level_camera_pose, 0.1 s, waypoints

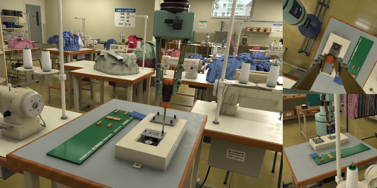R 98 186 740, 0 100 0, -99 0 12, 32. Base. Camera 417, 2 28 96, 100 -5 0
R525547435500600500401500512032 B500500500

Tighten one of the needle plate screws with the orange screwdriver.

R525547436500600500404500472000
